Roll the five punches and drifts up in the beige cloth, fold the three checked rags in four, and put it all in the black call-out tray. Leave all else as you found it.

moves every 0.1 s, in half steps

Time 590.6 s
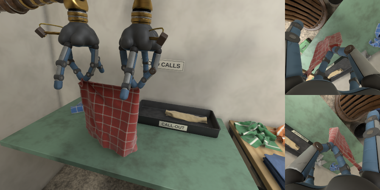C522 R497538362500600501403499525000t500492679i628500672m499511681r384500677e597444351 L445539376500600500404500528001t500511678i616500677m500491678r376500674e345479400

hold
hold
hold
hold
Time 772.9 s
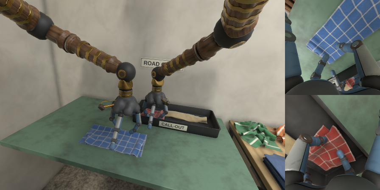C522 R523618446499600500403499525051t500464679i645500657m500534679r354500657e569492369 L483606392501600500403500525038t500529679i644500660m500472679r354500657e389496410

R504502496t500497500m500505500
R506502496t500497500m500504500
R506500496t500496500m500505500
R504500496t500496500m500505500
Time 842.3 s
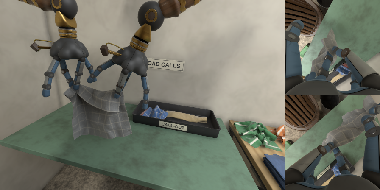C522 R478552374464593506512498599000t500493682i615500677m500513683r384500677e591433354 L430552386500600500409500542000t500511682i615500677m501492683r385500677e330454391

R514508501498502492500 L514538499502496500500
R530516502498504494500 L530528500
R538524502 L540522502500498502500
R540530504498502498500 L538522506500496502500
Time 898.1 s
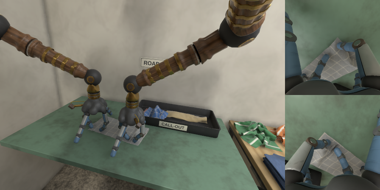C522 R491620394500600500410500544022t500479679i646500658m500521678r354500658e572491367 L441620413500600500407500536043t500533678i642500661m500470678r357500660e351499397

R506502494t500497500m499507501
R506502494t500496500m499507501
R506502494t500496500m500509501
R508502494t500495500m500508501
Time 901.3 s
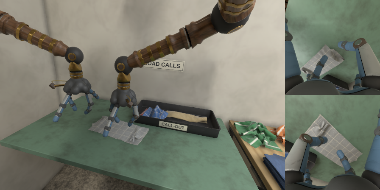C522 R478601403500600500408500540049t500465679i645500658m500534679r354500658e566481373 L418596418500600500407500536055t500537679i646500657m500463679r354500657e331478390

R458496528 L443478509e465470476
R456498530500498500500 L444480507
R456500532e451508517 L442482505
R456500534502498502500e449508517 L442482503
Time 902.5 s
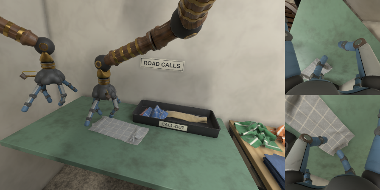C522 R451604423500600500407500537049t500465679i645500658m500534679r354500658e536487381 L384588422500600500407500536055t500537679i646500657m500463679r354500657e311464370

hold
R504498498
L500498498
hold
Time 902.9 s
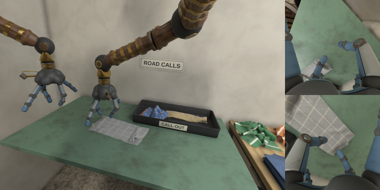C522 R452604424500600501407500537049t500465679i645500658m500534679r354500658e536487381 L384588422500600500407500536055t500537679i646500657m500463679r354500657e310464370

Rt500502500m500497500
R498502500500498500500t500505500m500494500
R494508502
R490516505500498500500t500505500
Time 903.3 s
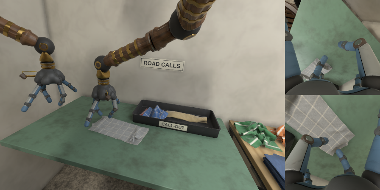C522 R450605424500600500407500536040t500470679i645500658m500529679r354500658e534488381 L384588422500600500407500536055t500537679i646500657m500463679r354500657e310464370

R488520507500498500500t500502499m500495498
R485522509500496500500t500501500m500499500
R488524507t500501500
R492526504500498502500
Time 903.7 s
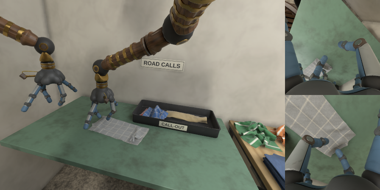C522 R447611427500600500406500534036t500472679i645500658m500528679r354500658e529492381 L384588422500600500407500536055t500537679i646500657m500463679r354500657e310464370

R494528502500498502500e476520497
R498530500500498500500
R500528498
R500522496
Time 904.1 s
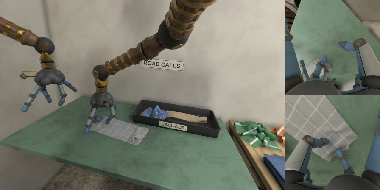C522 R447617427500600499406500533036t500472679i645500658m500528679r354500658e525496380 L384588422500600500407500536055t500537679i646500657m500463679r354500657e310464370

R500516498
hold
R502500498
hold
hold
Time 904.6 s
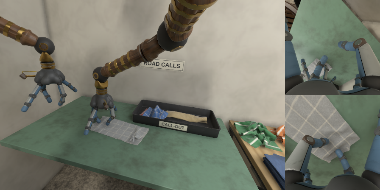C522 R447619427500600499406500533036t500472679i645500658m500528679r354500658e525498379 L384588422500600500407500536055t500537679i646500657m500463679r354500657e310464370

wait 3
R500496496
hold
hold
R502498498
hold
hold
R502500496
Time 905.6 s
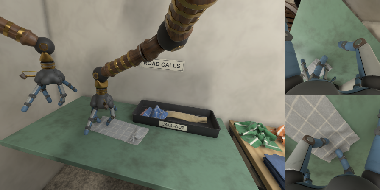C522 R447619427500600499406500533036t500472679i645500658m500528679r354500658e525498379 L384588422500600500407500536055t500537679i646500657m500463679r354500657e310464370

R502502496
R502502498
R500502498
hold
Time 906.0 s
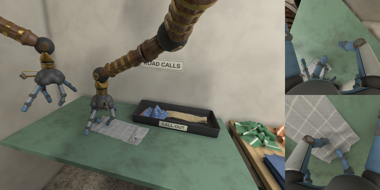C522 R447620427500600499406500533036t500472679i645500658m500528679r354500658e525498379 L384588422500600500407500536055t500537679i646500657m500463679r354500657e310464370

hold
hold
Rt500504500m500495500
R502500498
R502502498t500505500
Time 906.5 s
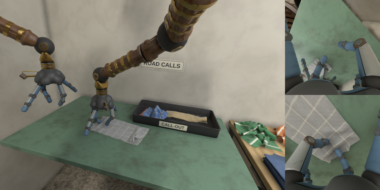C522 R447620427500600499406500533028t500476679i645500658m500523679r354500658e525498379 L384588422500600500407500536055t500537679i646500657m500463679r354500657e310464370

Rt500505500m500495500
Rt500505500m500496500
R502502496t500505500m500496500
Rt500505500m500496500
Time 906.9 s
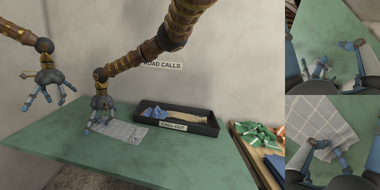C522 R447620427500600499406500533017t500481679i645500658m500518678r354500658e525499379 L384588422500600500407500536055t500537679i646500657m500463679r354500657e310464370

Rt500505500m500496501
R502502498t500505500
Rt500505500m500496501
R502504496t500505500m500496500
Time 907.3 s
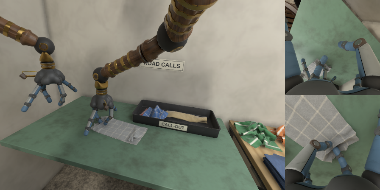C522 R446620427500600499406500533006t500487679i645500658m500513678r354500658e525499379 L384588422500600500407500536055t500537679i646500657m500463679r354500657e310464370

Rt500505500m500496500
Rt500505500m500496501
Rt500505500m500496501
R502504496t500502499m500499499
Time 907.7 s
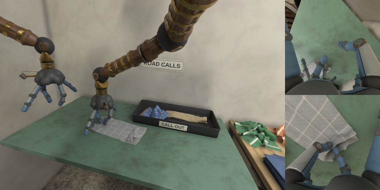C522 R446620427500600499406500533001t500490681i645500658m500510680r354500658e525498379 L384588422500600500407500536055t500537679i646500657m500463679r354500657e310464370

R502504496t500507496i498500502m500493496r502500502
R502504496t500511494i494500505m500487493r508500506
Ri492500506
Ri492500506m500487493r508500506
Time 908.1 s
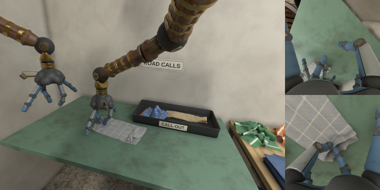C522 R446620427500600499406500533000t500490680i639500663m500510680r362500664e525498379 L384588422500600500407500536055t500537679i646500657m500463679r354500657e311464370

Rt500511494i492500506r508500506
Ri492500505r508500505
Ri492500505r508500505
Ri492500505r508500505
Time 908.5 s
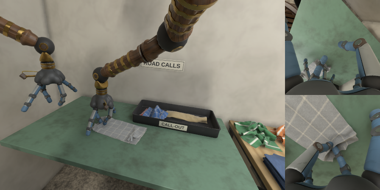C522 R446620427500600499406500533000t500491680i630500669m500510680r371500669e525498379 L384588422500600500407500536055t500537679i646500657m500463679r354500657e310464370

Rt500514493i492500504m500483491r508500505
Rt500514492i493500504m500483490r508500505
Ri493500504m500482490r509500504
Rr507500504
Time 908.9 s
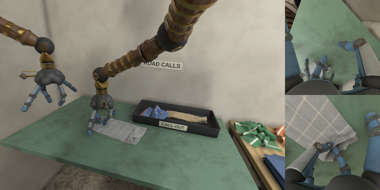C522 R446620427500600499406500533000t500491680i622500674m500510680r381500675e525498379 L384588422500600500407500536055t500537679i646500657m500463679r354500657e310464370

Ri495500503r506500503
Ri494500503
hold
R502496498
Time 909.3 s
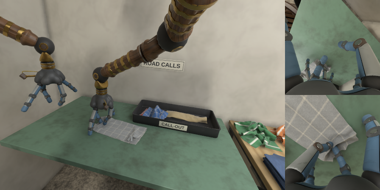C522 R446620427500600499406500533000t500491680i616500677m500510680r384500677e525498379 L384588422500600500407500536055t500537679i646500657m500463679r354500657e310464370

R502492498
R504484496
R506472496502500500500
R506462496
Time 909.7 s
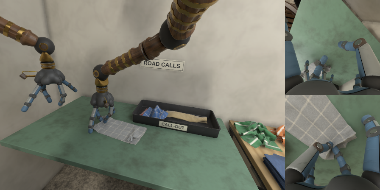C522 R447615427500600500406500533000t500491680i615500677m500510680r384500677e527496380 L384588422500600500407500536055t500537679i646500657m500463679r354500657e310464370

R506460494
R508462496e508478506
R508462496e508476506
R510464493500498500500e512480505
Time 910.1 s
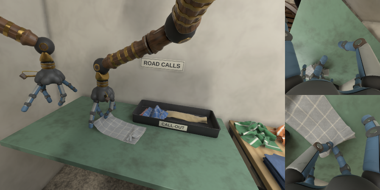C522 R448608427500600500406500533000t500491680i615500677m500510680r384500677e531491381 L384588422500600500407500536055t500537679i646500657m500463679r354500657e310464370

R512464495e514482503
R512464493e512484503
R512464493e512482503
R512468495500498500500
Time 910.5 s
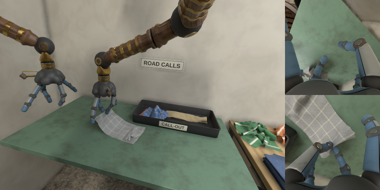C522 R451601426500600501405500532000t500491680i615500677m500510680r384500677e536486381 L384588422500600500407500536055t500537679i646500657m500463679r354500657e310464370

R510474495
R506484494
R502492496
hold
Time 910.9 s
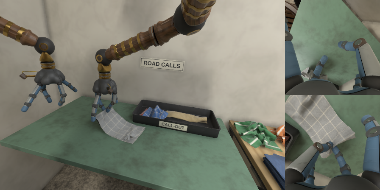C522 R452597425500600501405500532000t500491680i615500677m500510680r384500677e538484382 L384588422500600500407500536055t500537679i646500657m500463679r354500657e310464370

hold
hold
hold
R504488496
R506474496
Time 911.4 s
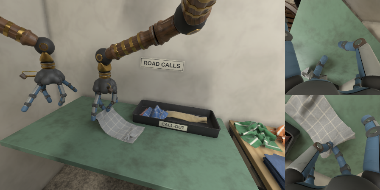C522 R453595425500600501405500532000t500491680i615500677m500510680r384500677e538483382 L384588422500600500407500536055t500537679i646500657m500463679r354500657e310464370

R510458495500498500500
R515448491498498500500e514472503
R519444491e520464501
R520444493500498500500e522468499
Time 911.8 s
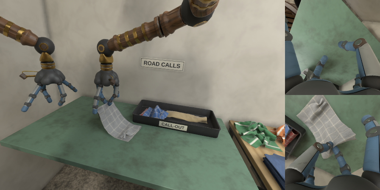C522 R455586424500600500405500531000t500491680i615500677m500510680r384500677e543476382 L384588422500600500407500536055t500537679i646500657m500463679r354500657e310464370

R524444493e526468497
R525446489498498500500e524470497
R529446492e526474495
R529448492498498500500e526474493
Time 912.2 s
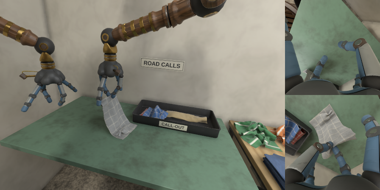C522 R461573423500600500404500529000t500491680i615500677m500510680r384500677e550469381 L384588422500600500407500536055t500537679i646500657m500463679r354500657e310464370

R531448490e524472493
R531450490500498500500e524470493
R535452492500498500500e529470492
R537454490
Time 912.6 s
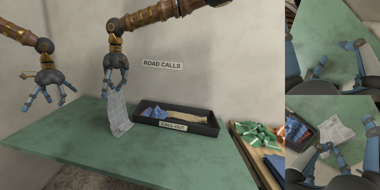C522 R468562421500600500404500528000t500491680i615500677m500510680r384500677e558462378 L384588422500600500407500536055t500537679i646500657m500463679r354500657e310464370

R539452492
R540458492498498500500
R542458494
R544460494500498500500e531474484
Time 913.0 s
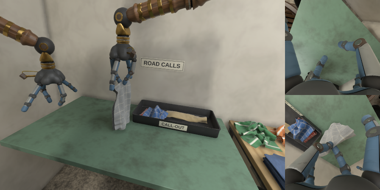C522 R477553420500600500404500527000t500491680i615500677m500510680r384500677e566456374 L384588422500600500407500536055t500537679i646500657m500463679r354500657e310464370

R546462493
R546462493
R546464493
R546464495500498498500
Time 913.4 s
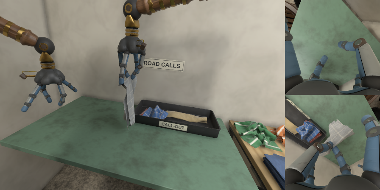C522 R487545419500600500403500526000t500491680i615500677m500510680r384500677e575450369 L384588422500600500407500536055t500537679i646500657m500463679r354500657e310464370

R536472494e521482485
R524482493e513488491
R514490497e502496498
Re498502502
